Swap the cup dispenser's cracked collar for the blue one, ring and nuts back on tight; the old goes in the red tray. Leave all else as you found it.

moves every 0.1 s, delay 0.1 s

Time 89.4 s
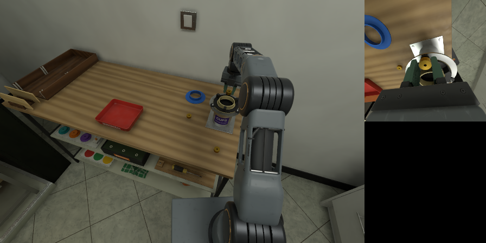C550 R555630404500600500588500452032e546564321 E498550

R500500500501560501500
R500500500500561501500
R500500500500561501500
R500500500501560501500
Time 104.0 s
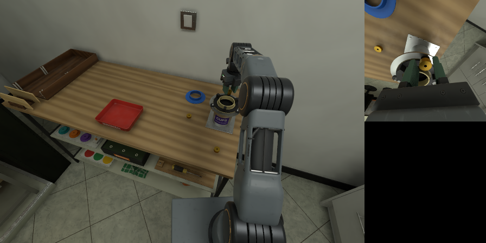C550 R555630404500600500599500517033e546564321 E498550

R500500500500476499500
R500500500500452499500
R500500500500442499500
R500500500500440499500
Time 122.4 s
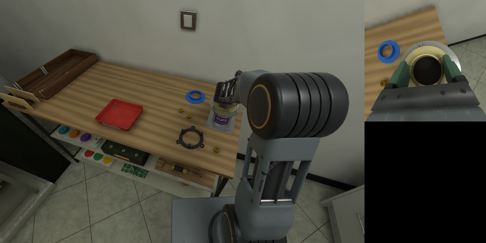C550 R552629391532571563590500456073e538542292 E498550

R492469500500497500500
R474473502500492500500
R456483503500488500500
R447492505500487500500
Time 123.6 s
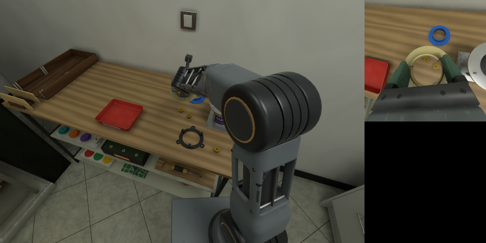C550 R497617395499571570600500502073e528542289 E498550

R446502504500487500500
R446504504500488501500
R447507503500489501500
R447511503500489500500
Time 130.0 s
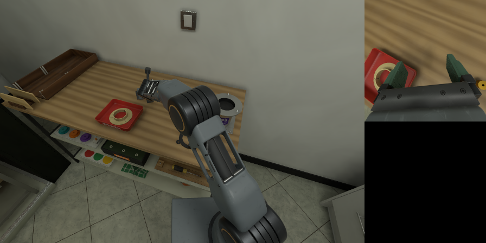C550 R456642414482571568597500525088e506568315 E498550

R554503519500513500500
R553504518500513500500
R552506518500512500500
R552507518500512500500
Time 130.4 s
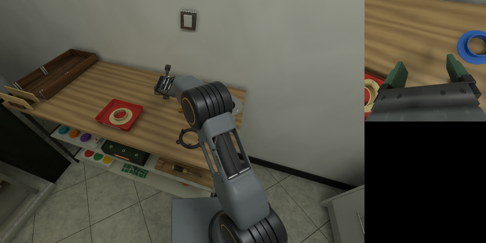C550 R479643422495571571600500506088e513567319 E498550

R553508519500512500500
R553508519500512500500
R552509518500512499500
R546508515500511499500
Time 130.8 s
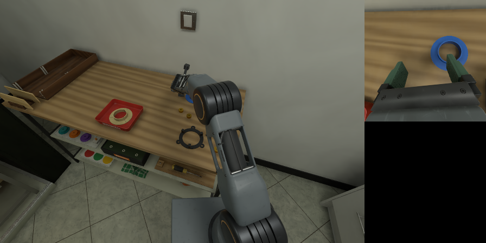C550 R502647430508571570599501488088e520570324 E498550

R538507513500509500500
R523503508500506500500
hold
R500499500
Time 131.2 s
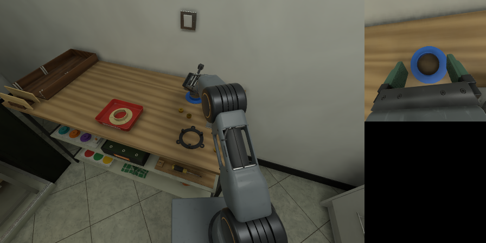C550 R518650435517571568597500476088e525574327 E498550

R500500500
hold
hold
R501509504
R502519509
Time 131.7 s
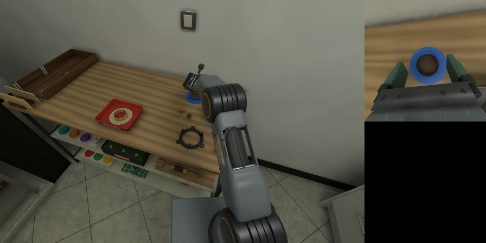C550 R518650435518571568597500475088e525574328 E498550

R502526510
R502525508
R501519504
R500513502
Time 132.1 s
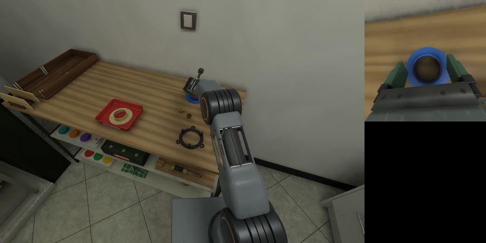C550 R519659439518571568597500475088e525582332 E498550

R499506500
hold
R500500500
R500500500500500500472
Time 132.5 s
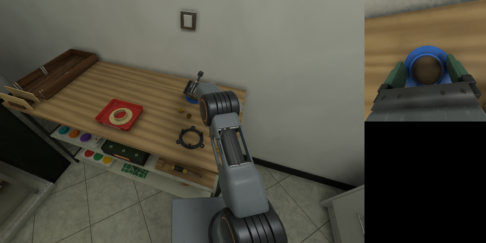C550 R519663439518571568597500475088e525585333 E498550

hold
hold
hold
hold
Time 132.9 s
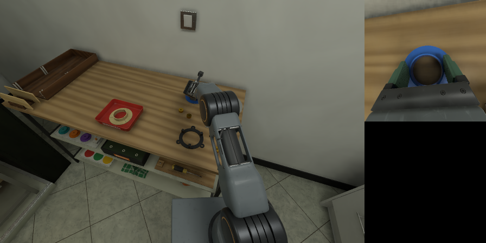C550 R519663439518571568597500475075e525585333 E498550

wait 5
R501499500
hold
hold
hold
R501489499
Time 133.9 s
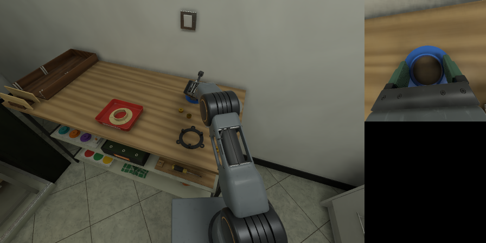C550 R519663439518571568597500475074e525585333 E498550

R503477497
R506463491500501500500
R509454485
R511448483500502501500
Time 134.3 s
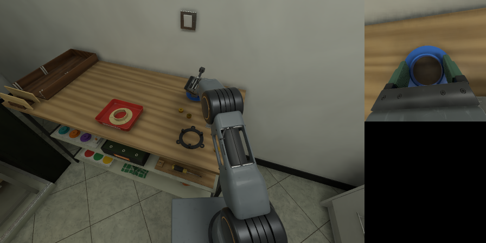C550 R520656438518571568597500475074e526578330 E498550

R512448482
R513450481500502500500
R515451479500502499500
R518455475499503500500
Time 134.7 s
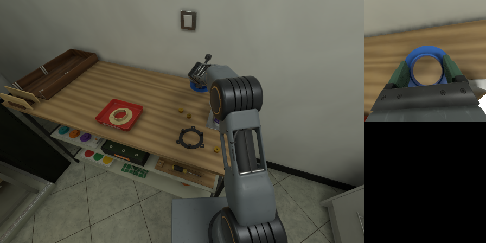C550 R525632430519571568596501473074e529562319 E498550

R521462469499504500500
R526477462500505500500
R530491457500505500500
R531503455499506500500
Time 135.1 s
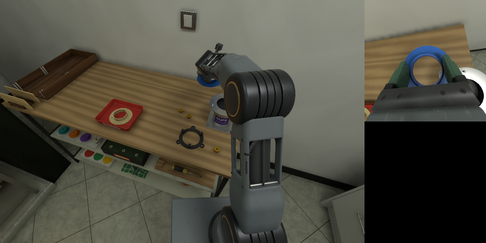C550 R534616417523570567595500468074e533549305 E498550

R530511455499506500500
R530517456499507500500
R528521460499507500500
R517521474
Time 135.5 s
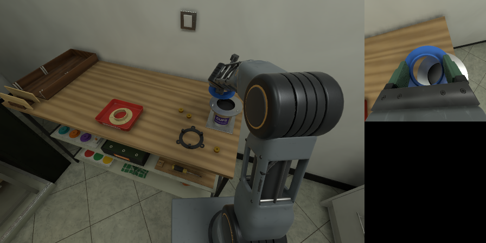C550 R547619398528571565592500460074e537542292 E498550

R507519490
R501512498
hold
hold
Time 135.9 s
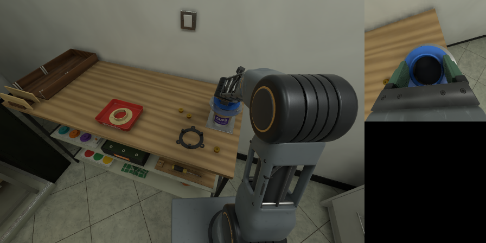C550 R552626391531571563590500456074e538542290 E498550

hold
R500501501
R500502501
R500504500
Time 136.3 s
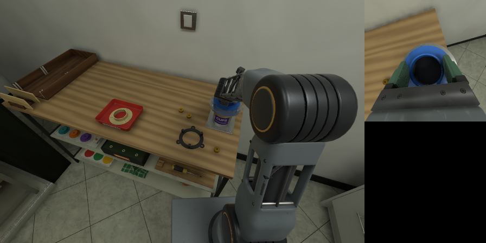C550 R552626391531571563590500456074e538542290 E498550

R500506500
R500506500
R500506500
R500506500
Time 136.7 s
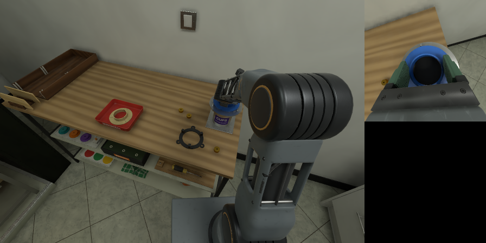C550 R552629392531571563590500456074e538542291 E498550

R500506500
R500505500
R500503500
hold
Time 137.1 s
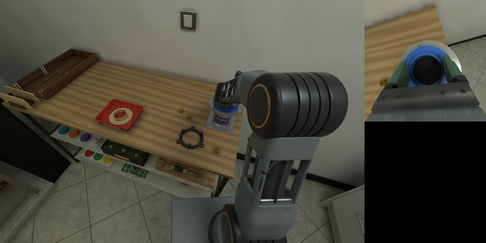C550 R552631392531571563590500456074e538543293 E498550

hold
R500501500500500501514
hold
hold
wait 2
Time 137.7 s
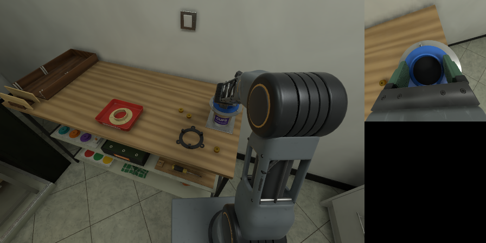C550 R552631392531571563590500456076e538543293 E498550

hold
R500496500
R500487500
R497477496
